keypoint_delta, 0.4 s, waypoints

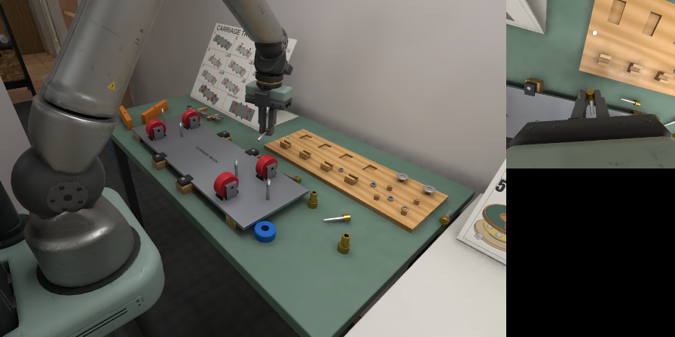R 40 368 753, -1 100 -2, 87 0 -49, 14. Base. Camera 423, 1 55 84, 100 -1 0

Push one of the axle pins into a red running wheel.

R479499474505500478502500507
